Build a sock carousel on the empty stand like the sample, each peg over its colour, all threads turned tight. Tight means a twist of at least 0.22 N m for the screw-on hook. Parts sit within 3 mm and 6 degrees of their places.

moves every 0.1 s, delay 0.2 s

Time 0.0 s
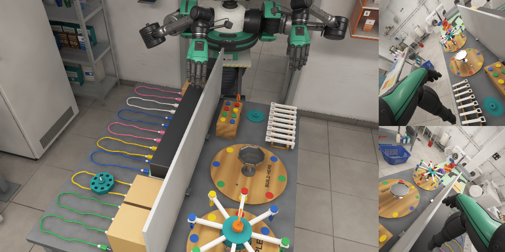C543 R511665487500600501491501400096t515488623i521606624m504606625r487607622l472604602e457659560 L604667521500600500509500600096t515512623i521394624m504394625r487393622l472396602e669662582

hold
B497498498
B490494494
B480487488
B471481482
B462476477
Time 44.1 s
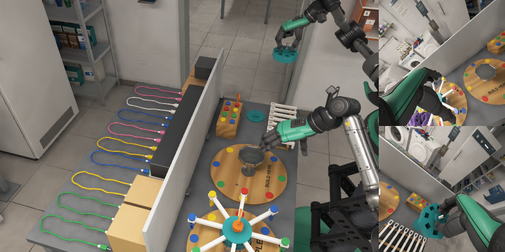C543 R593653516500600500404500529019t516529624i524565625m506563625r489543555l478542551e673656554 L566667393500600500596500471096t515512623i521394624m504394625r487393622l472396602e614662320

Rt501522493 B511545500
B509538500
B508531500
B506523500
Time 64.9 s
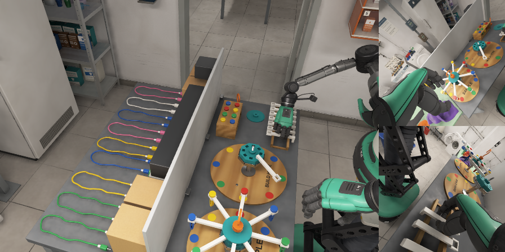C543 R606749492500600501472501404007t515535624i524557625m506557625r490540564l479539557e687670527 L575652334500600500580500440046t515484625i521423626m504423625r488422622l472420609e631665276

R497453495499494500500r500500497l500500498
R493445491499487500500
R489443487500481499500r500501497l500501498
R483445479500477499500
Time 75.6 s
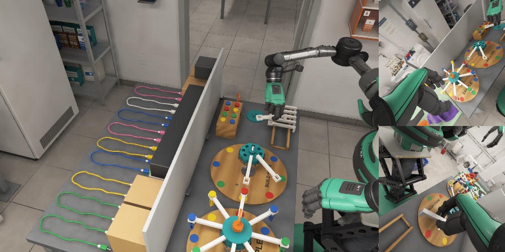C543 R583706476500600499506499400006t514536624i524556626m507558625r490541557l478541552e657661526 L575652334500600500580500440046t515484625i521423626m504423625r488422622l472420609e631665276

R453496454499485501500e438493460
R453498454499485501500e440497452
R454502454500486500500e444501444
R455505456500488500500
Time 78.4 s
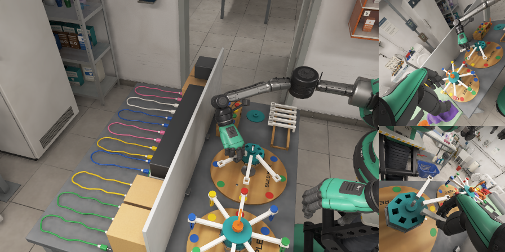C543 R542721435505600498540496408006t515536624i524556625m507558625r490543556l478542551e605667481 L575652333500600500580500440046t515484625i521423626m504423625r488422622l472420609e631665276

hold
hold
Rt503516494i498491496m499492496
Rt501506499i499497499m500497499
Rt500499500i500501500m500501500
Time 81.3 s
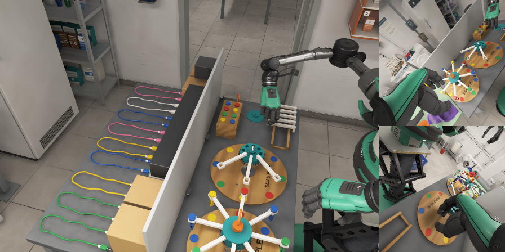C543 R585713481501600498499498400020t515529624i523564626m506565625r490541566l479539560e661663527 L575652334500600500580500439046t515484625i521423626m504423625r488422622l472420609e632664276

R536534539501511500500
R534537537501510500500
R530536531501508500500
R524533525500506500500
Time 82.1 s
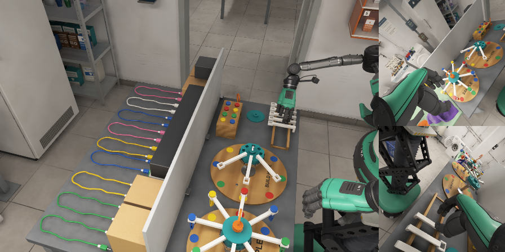C543 R611738509499600499473499404020t515529624i523564626m506565625r490541566l479539560e694669525 L575651334500600500580500440046t515484625i521423626m504423625r488422622l472420609e632665276

hold
hold
R499506500501500499500
R499513500501501499500
R499517500
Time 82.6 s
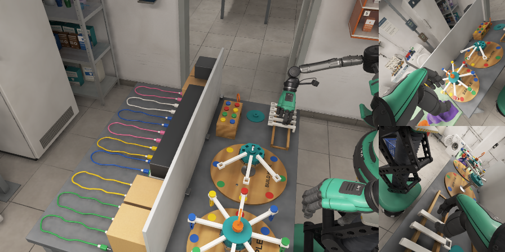C543 R612742510499600499472499404020t515529624i523564626m506565625r490541566l479539560e694669525 L575652333500600500580500439046t515484625i521423626m504423625r488422622l472420609e632664276

R500517500
R500511499
R500504500
hold
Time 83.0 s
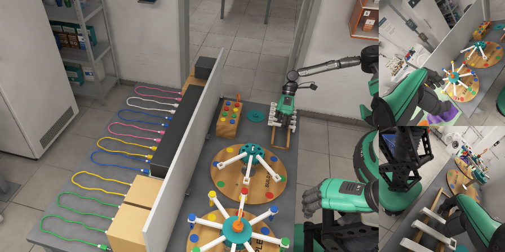C543 R611748510500600500471500404020t515529624i523564626m506565625r490541566l479539560e692670526 L575652334500600500580500439046t515484625i521423626m504423625r488422622l472420609e632665276

hold
Rt500503500i500497500m500498500
Rt500505500i500495500m500496500
Rt500505500i500494500m500496500
Rt500505500i500494500m500496500
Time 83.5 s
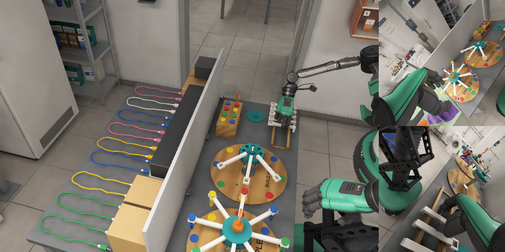C543 R611749510500600500471500404018t515531624i523563626m506564625r490541566l479539560e692670526 L575652334500600500580500440046t515484625i521423626m504423625r488422622l472420609e632664276

Rt500504500i500494500m500496500
Rt500499500i500499500m500495501
Rt500502499i500497499m500499500
Rt501512497i499494498m500497498r500500499l500500499
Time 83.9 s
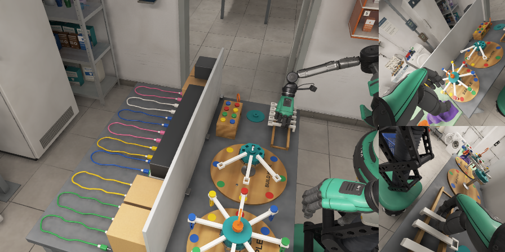C543 R611749510500600500471500404010t515534625i524558626m506560625r490541566l479539560e692670526 L575652333500600500580500440046t515484625i521423626m504423625r488422622l472420609e632664276

Rt502521493i498490497m499494496r500500497l500500497
Rt503525490i498488495m499491495
R500498499m499490495r500500497l501500497
R500489499t503523491i497487495m500489495r500500497l501501497
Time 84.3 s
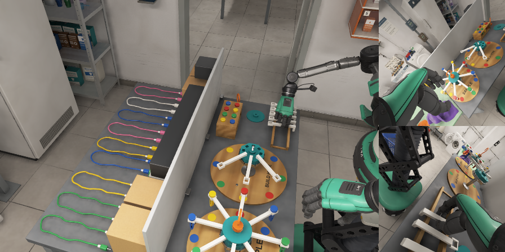C543 R611749510500600500471500404007t515535625i524557626m506559625r490541565l479539558e692670526 L575652334500600500580500440046t515484625i521423626m504423625r488422622l472420609e632665276

R499477499
R495465496r500500497l500500498
R489457491l500500498
R480452483r499501497l500500498
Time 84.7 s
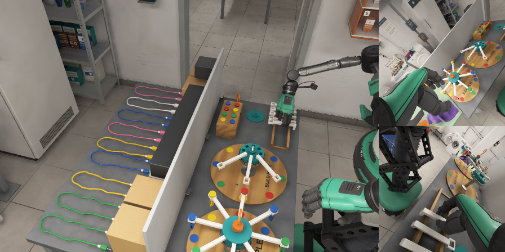C543 R611745510500600500471500404006t515536624i524557626m507558625r491540561l479540555e693669525 L575652334500600500580500440046t515484625i521423626m504423625r488422622l472420609e632665276

R472452477499500500500
R467454473
R464458471r500501498l500501499
R461463468499500500500e459489505 Le500500501
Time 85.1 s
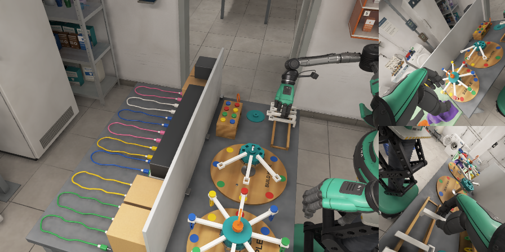C543 R604726503500600500471500404006t515536624i524557626m507558625r490541558l479540552e690668526 L575651334500600500580500440046t515484625i521423626m504423625r488422622l472420609e632664276

R458470465
R455478463499500501500
R453486461r500501499l500501499
R452490461498500501500e448489491
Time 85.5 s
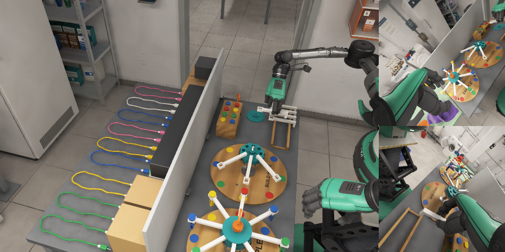C543 R588710491500600500471500404006t515536624i524557626m507558625r490542556l478541551e673664528 L575652334500600500580500440046t515484625i521423626m504423625r488422622l472420609e632665276

R452492460e447489486
R452493460e446491481
R451493460499500501500e448494477
R451496461e451494473
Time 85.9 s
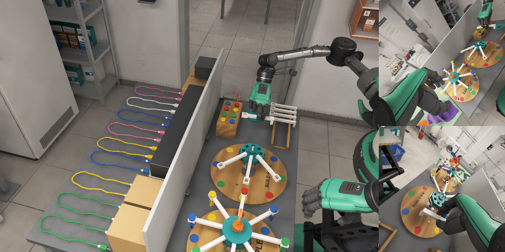C543 R568706474500600498472498404006t515536624i524557626m507558625r490543555l478542550e651660524 L575652334500600500580500440046t515484625i521423626m504423625r488422622l472420609e631665276

R454502462e454497470
R461514469
R471525477499500501500
R484528488
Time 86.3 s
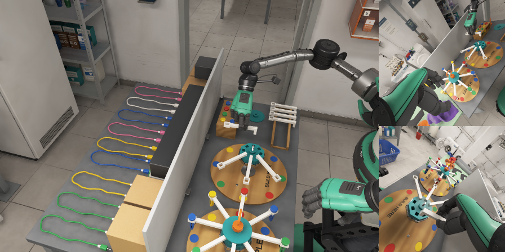C543 R549704457500600497472498404006t515536624i524557626m507558625r490543555l478542550e630657513 L575652333500600500580500440046t515484625i521423626m504423625r488422622l472420609e631665276

R493524496
R499515501
R501506501500500501500
Rt504523491
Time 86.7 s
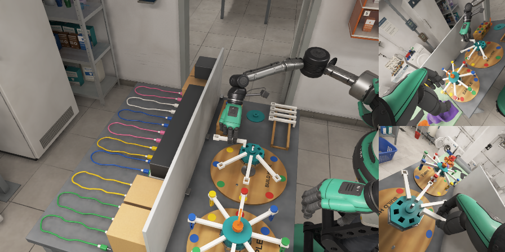C543 R540715451500600497472497404006t515536624i524557626m507558625r490543555l478542550e622663507 L575652334500600500580500440046t515484625i521423626m504423625r488422622l472420609e631665276

hold
hold
R499501500500504499500
R499502501500508499500
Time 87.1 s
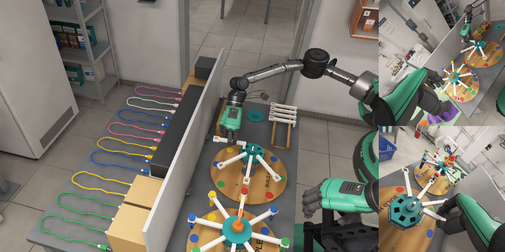C543 R540715451499600497472497404006t515536624i524557626m507558625r490543555l478542550e622663507 L575652333500600500580500439046t515484625i521423626m504423625r488422622l472420609e631665276

R500503501500506499500
R500503500
R500506500
R500508500
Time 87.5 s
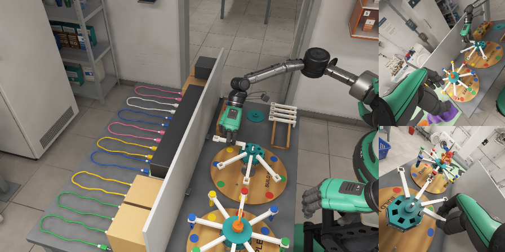C543 R540716451500600497465497406006t515536624i524557626m507558625r490543555l478542550e623663508 L575652334500600500580500440046t515484625i521423626m504423625r488422622l472420609e631665276

R500506500e501498500
Re501498500
hold
hold
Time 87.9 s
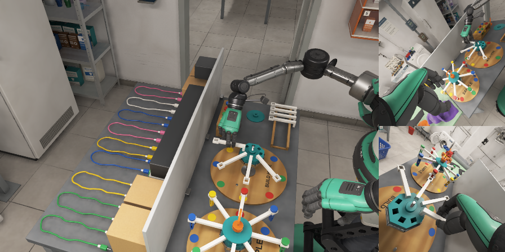C543 R540719451500600497465497406006t515536624i524557626m507558625r490543555l478542550e623663507 L575652333500600500580500440046t515484625i521423626m504423625r488422622l472420609e631665276

R500504500500500499500
R500508500
R501510500
R500509500
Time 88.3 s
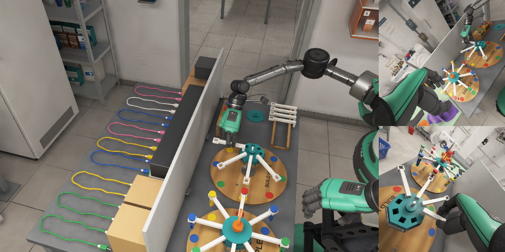C543 R540719451500600497465497406006t515536624i524557626m507558625r490543555l478542550e623663507 L575652333500600500580500440046t515484625i521423626m504423625r488422622l472420609e631665276

R500505500
hold
hold
Rt502512496i499493497m499494497
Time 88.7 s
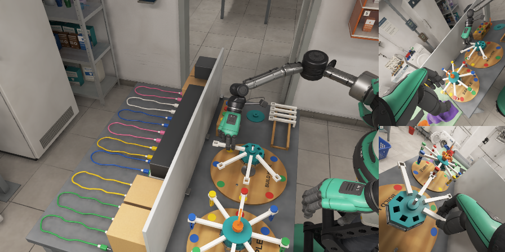C543 R540723451501600497465497406006t515536624i524557626m507558625r490543555l478542550e622665507 L575652334500600500580500440046t515484625i521423626m504423625r488422622l472420609e631665276

Rt501500500i500499500m500499500
Rt500499500i500501500m500501500
Rt500499500i500502500m500502500
Rt500499500i499502500m500502500
Rt500498500i499503500m500503500
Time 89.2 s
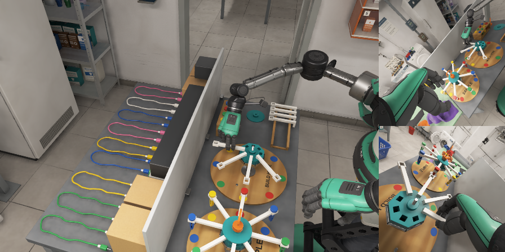C543 R540723451501600497465497406009t515534625i524558626m507559625r490543555l478542550e622665507 L575652334500600500580500440046t515484625i521423626m504423625r488422622l472420609e631665276

Rt500495500i500507500m500505500r500499502l500499503
Ri500505500m500504500r500498506
Rr500499504l501498506
Rt500499500i500500499r500499507l501499503
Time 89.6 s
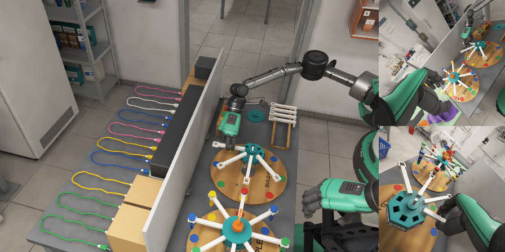C543 R540723451501600497465497406016t515531625i523562626m507563625r490542556l478542551e622665507 L575652333500600500580500440046t515484625i521423626m504423625r488422622l472420609e631665276

hold
Rm499500500r500499505l500500502
R501494501l500500503
R503484503l500500502
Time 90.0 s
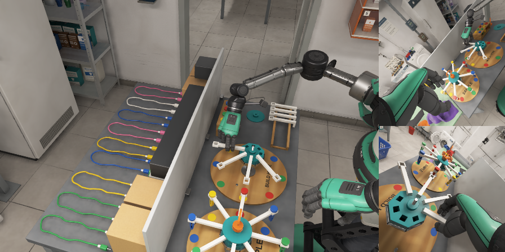C543 R540723451501600497465497406021t515529625i523564625m507565625r490540564l479540556e622665507 L575652334500600500580500440046t515484625i521423626m504423625r488422622l472420609e631665276

R512478510500499500500l500500502
R526480522e524489520
R538487534e538490528
R546493542500499500500l501499501
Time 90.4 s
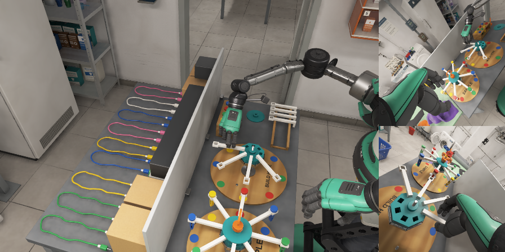C543 R543717454501600497466497406021t515528625i523564625m506565625r490540566l478540559e628662512 L575652333500600500580500439046t515484625i521423626m504423625r488422622l472420609e631665276

R549498545
R550501545501498499500
R550501545
R549501544501498499500
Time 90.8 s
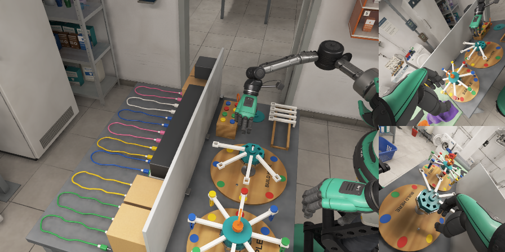C543 R559714468500600497466497406021t515528625i523564625m506565625r490540566l479539560e643662521 L575652334500600500580500439046t515484625i521423626m504423625r488422622l472420609e631665276

R549505544501498500500
R549510544501498500500
R548517544501498499500
R546525542501498499500
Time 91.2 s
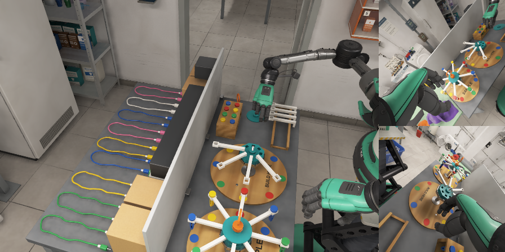C543 R582715489500600498469498405021t515528625i523564625m506565625r490540566l479539560e671666528 L575652333500600500580500440046t515484625i521423626m504423625r488422622l472420609e631665276

R544531540
R543533539501499499500
R539533536501499499500
R534532531
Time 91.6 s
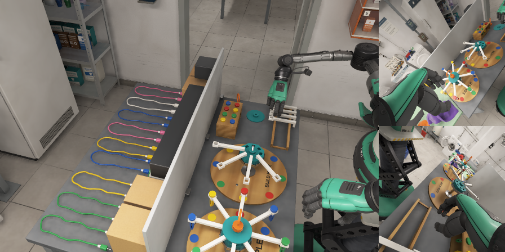C543 R598724504500600499471499404021t515528625i523564625m506565625r490540566l479539560e685668527 L575652334500600500580500440046t515484625i521423626m504423625r488422622l472420609e631665276

R526529523501499500500
R515525514
R507518506
R502509502
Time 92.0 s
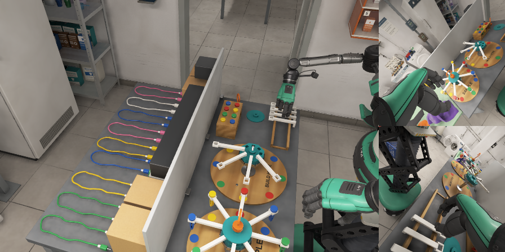C543 R613737517500600499472499404021t515528625i523564625m506565625r490540566l479539560e695669525 L575651334500600500580500440046t515484625i521423626m504423625r488422622l472420609e631665276

R500502500
hold
hold
hold
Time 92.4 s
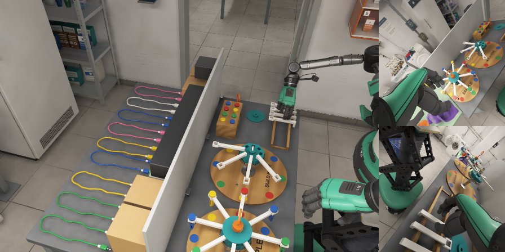C543 R614742519500600500472500404021t515528625i523564625m506565625r490540566l479539560e695669525 L575652334500600500580500440046t515484625i521423626m504423625r488422622l472420609e631665276

R499506500
R499512500
R500517501
R500517501
R500511500
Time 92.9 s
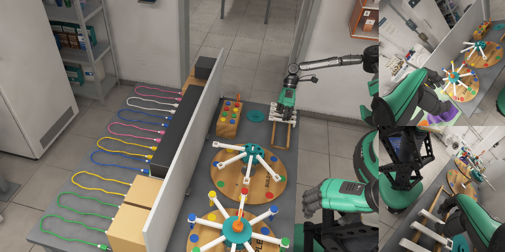C543 R614744519500600500472500404021t515528625i523564625m506565625r490540566l479539560e694669525 L575652333500600500580500439046t515484625i521423626m504423625r488422622l472420609e631665276

hold
R500500500
R500500500
hold
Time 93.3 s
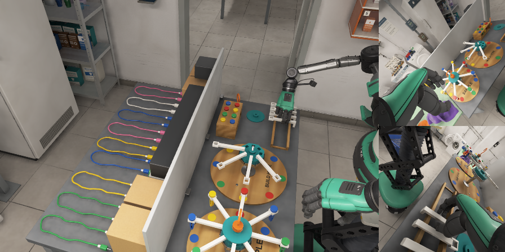C543 R614749519500600500472500404021t515528625i523564625m506565625r490540566l479539560e692670526 L575652334500600500580500440046t515484625i521423626m504423625r488422622l472420609e631665276

hold
Rt500506500i500496500m500495500
hold
Rt500506500i500496500m500495500
Rt500506500i500496500m500494500
Rt500506500i500496500
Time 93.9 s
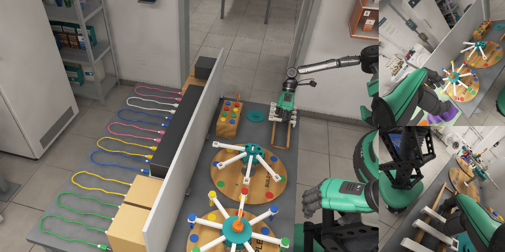C543 R614749519500600500472500404014t515532625i523562625m506562626r490540566l479539560e692670526 L575652334500600500580500440046t515484625i521423626m504423625r488422622l472420609e631665276

Rt500501499i500497500m500499499
Rt501510496i499497498m500496497r500501499l500500499
Rt502519493i499493497m500492496r500500497l500500497
Rt502525490i498490496m499489495
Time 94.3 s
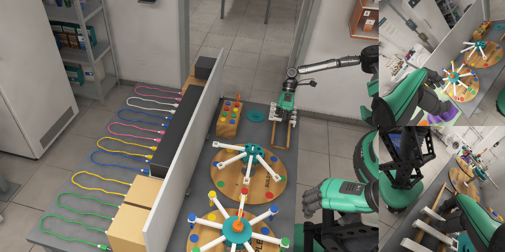C543 R614749519500600500472500404009t515535626i524559626m506559626r490540566l479539560e692670526 L575652333500600500580500440046t515484625i521423626m504423625r488422622l472420609e631665276

Rt502523491m499489495r500500497l501500497
R500494500r500500497l501501497
R500483499r500500497
R497471497500501500500r500500497l500500498
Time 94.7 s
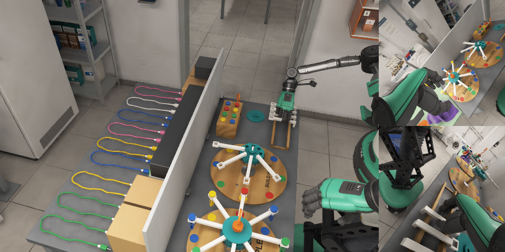C543 R614749519500600500472500404006t515537624i523559625m506558625r490540563l479539557e692670526 L575652334500600500580500440046t515484625i521423626m504423625r488422622l472420609e631665276

R491461492500502500500r500500497l500500498
R483457485500505500500
R473457476500509500500
R466459471499512500500r499501498l500501498
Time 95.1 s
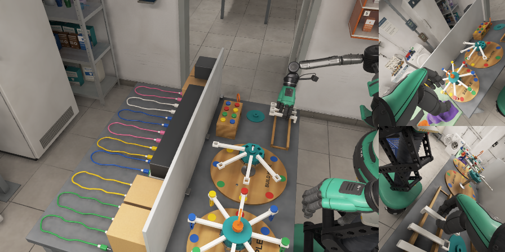C543 R612739517500600500471500404006t515537624i523559625m506558625r491540559l479539554e694669525 L575651334500600500580500440046t515484625i521423626m504423625r488422622l472420609e631665276

R463461468499514500500
R461464467499516501500
R460468465499518501500r500502499l500501499
R458474463499518501500
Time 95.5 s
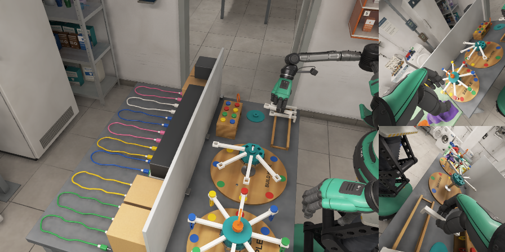C543 R600722506500600500456500410006t515537624i523559625m506558625r490540557l479540552e690668526 L575652334500600500580500440046t515484625i521423626m504423625r488422622l472420609e631665276

R456481461499518501500
R454489461499518501500e462494503
R453495460499518501500e456492499
R452498460499517501500e452492496
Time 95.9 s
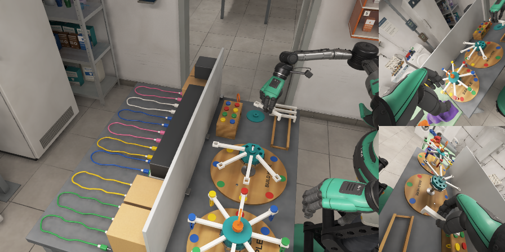C543 R582711491499600499435499424006t515537624i523559625m506558625r490542556l478541551e678667528 L575652334500600500580500440046t515484625i521423626m504423625r488422622l472420609e631665276

R453500459499516501500e449493492
R456503462499514501500e451496489
R461506467500511502500e457495487
R471511476500507501500
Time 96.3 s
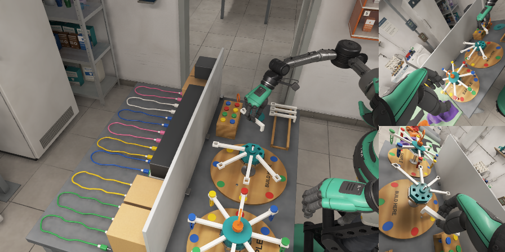C543 R561709472499600499417498444006t515537624i523559625m506558625r490542556l478541551e653663525 L575652334500600500580500440046t515484625i521423626m504423625r488422622l472420609e631665276

R484517487500504501500
R494517495
R498508500
hold
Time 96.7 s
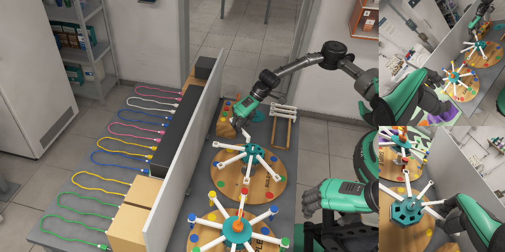C543 R551713463498600499413497451006t515537624i523559625m506558625r490542556l478541551e644663522 L575652333500600500580500439046t515484625i521423626m504423625r488422622l472420609e632664276

hold
hold
R501502500500498500500t501521492i499489496r500501499
R502504500500496500500
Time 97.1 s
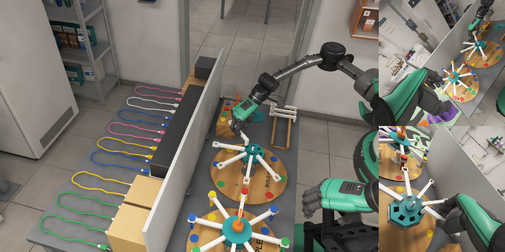C543 R550715463497600499413497452006t515537624i523559625m506558625r490542556l478541551e644664522 L575652333500600500580500440046t515484625i521423626m504423625r488422622l472420609e632664276

R501504500500496500500
R500503500
R500505500
R500507500
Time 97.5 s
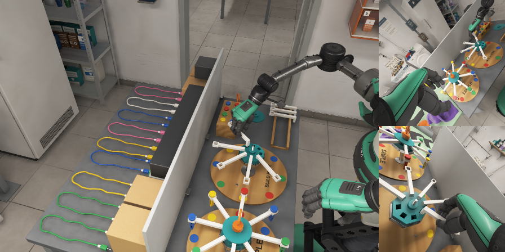C543 R550717463497600498415497448006t515537624i524559625m506558625r490543556l478541551e644665522 L575652334500600500580500440046t515484625i521423626m504423625r488422622l472420609e632664276

R501506500
hold
hold
hold
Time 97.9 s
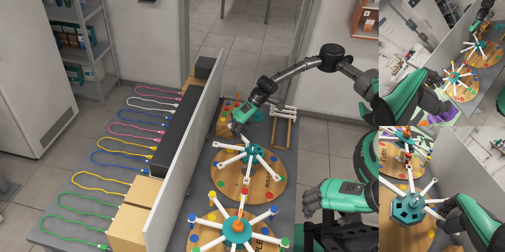C543 R550719463497600498415497448006t515537624i524559625m506558625r490543556l478541551e644666522 L575652333500600500580500440046t515484625i521423626m504423625r488422622l472420609e632664276

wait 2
R500503501500502499500
R500507501500503499500
R501509500
R501508500
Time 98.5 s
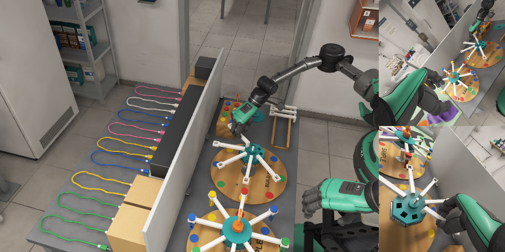C543 R551720463498600498414497449006t515537624i524559625m506558625r490543556l478541551e644666522 L575652333500600500580500439046t515484625i521423626m504423625r488422622l472420609e632664276

R500504500
hold
R500500500
hold
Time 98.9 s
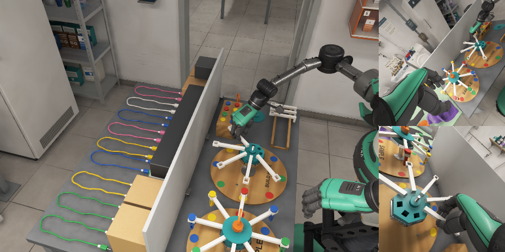C543 R551723463498600498413498450006t515537624i524559625m506558625r490543556l478541551e644667522 L575652334500600500580500440046t515484625i521423626m504423625r488422622l472420609e632664276

hold
hold
Rt501511496i499494498m500494497
Rt499500500i500499500m500499500
Rt500499500i500501500m500501500
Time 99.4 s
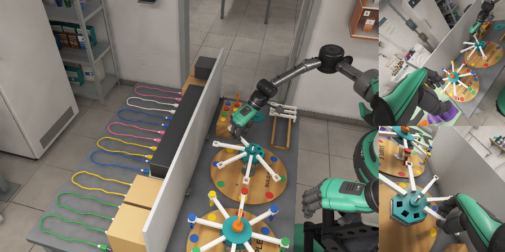C543 R551723463498600498413497450006t515537624i524559625m506558625r490543556l478541551e644667522 L575652334500600500580500440046t515484625i521423626m504423625r488422622l472420609e632664276

Rt500499500i500502500m500502500
Rt500499500i500503500m500503500
Rt500498500i500503500m500503500
Rt500494500i500505500m500504500r500499504l500500502
